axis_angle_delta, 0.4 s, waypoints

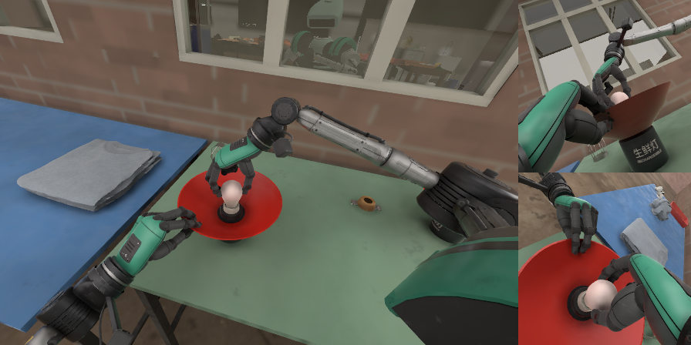R 491 -211 154, -1 0 -100, 47 88 0, 44, tips 13 16 124, 25 74 125, 7 76 125, -10 43 56, -22 42 51. L 461 -106 116, 28 -88 -38, -21 33 -92, 0, tips 15 -42 123, 24 -51 125, 6 -54 124, -10 -43 56, -22 -42 51. Base. Head -32 28. Camera 154 -48 488, 66 -46 -60, -52 -85 9

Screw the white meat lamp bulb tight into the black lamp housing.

right position: 0.0 0.0 0.2; rotation: -0.15 0.17 -0.97 0.4; gripper: 4.5; thumb: 0.0 -0.2 0.0; index: 0.0 0.2 0.0; middle: 0.0 0.1 0.0; ring: 0.0 0.0 0.0; little: 0.0 0.0 0.0
left position: -0.1 0.0 0.1; rotation: -0.82 -0.54 0.17 0.4; thumb: 0.8 -3.6 -2.2; index: -0.8 2.6 -1.5; middle: -0.2 2.3 -1.6; ring: 0.0 0.0 0.0; little: 0.0 0.0 0.0
base: 0.0 0.0 0.0
head: 0.1 0.0
